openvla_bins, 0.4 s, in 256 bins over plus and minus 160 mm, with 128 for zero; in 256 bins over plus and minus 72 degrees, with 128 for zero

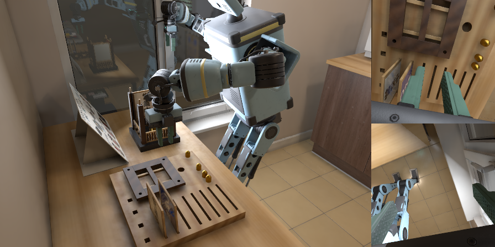R -87 -447 1627, 1 87 49, -31 -46 83, 110. L -68 58 957, 2 87 49, 90 -23 37, 26. Base. Camera 757, -1 -87 -49

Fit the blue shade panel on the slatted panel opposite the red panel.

128 128 128 128 128 128 255 134 189 64 128 128 128 60 128 128 128
